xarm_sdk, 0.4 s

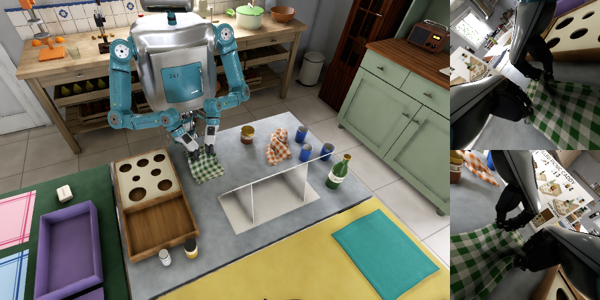R 437 -71 69, 0 0 -100, 90 44 0, 0, tips 16 41 125, 21 58 125, 4 53 126. L 433 16 69, 1 0 -100, -92 40 -1, 0, tips 16 -42 124, 22 -58 125, 4 -53 126. Base. Camera 1191 -248 928, -62 28 -73, 40 92 2
right.set_servo_cartesian([436.8, -71.4, 68.9, 179.9, 0.0, 116.3])
right.set_gripper_position(0)
right.move_thumb(15.8, 40.8, 124.6)
right.move_index(21.1, 57.9, 124.6)
right.move_middle(4.1, 53.0, 126.0)
left.set_servo_cartesian([433.2, 16.2, 69.4, -179.7, 0.1, -113.5])
left.set_gripper_position(0)
left.move_thumb(15.8, -42.0, 124.4)
left.move_index(21.8, -57.7, 125.0)
left.move_middle(3.7, -53.3, 125.8)
base.move(0.0, 0.0, 0.0)

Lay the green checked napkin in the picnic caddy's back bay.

right.set_servo_cartesian([436.5, -71.3, 76.9, 180.0, 0.0, 116.3])
right.move_thumb(16.2, 54.9, 119.3)
right.move_index(20.6, 51.4, 122.3)
right.move_middle(4.6, 46.3, 123.0)
left.set_servo_cartesian([433.3, 16.7, 76.1, -179.9, 0.2, -113.5])
left.set_gripper_position(2)
left.move_thumb(16.4, -54.6, 119.3)
left.move_index(21.0, -49.8, 122.2)
left.move_middle(4.6, -47.6, 122.6)
base.move(0.0, 0.2, 0.0)
